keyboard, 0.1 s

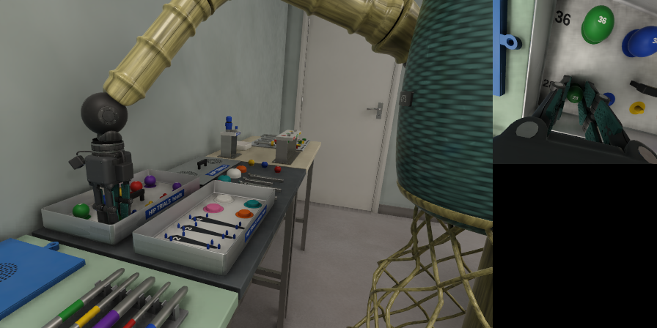R -288 289 592, 1 100 0, 33 0 95, 25. Base. Camera 320, 1 25 97, 100 -4 0

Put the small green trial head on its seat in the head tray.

> x2
